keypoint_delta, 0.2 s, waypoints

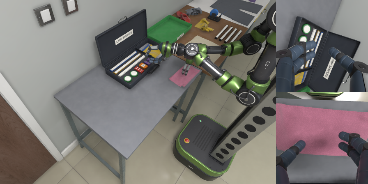R 409 909 972, 0 100 -1, -52 -1 -85, 65, tips 0 -42 145, 12 40 147, -12 41 147. L 105 680 823, -70 68 21, -66 -73 18, 24, tips 0 22 145, 12 -20 147, -12 -20 147. Base. Camera 1761, 4 77 63, 100 -5 0

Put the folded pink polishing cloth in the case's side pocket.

R495510497511500494486499501t500500500i500500500m500500500 L477493503488474511486488508t500500500i500500500m500499500 B500500500
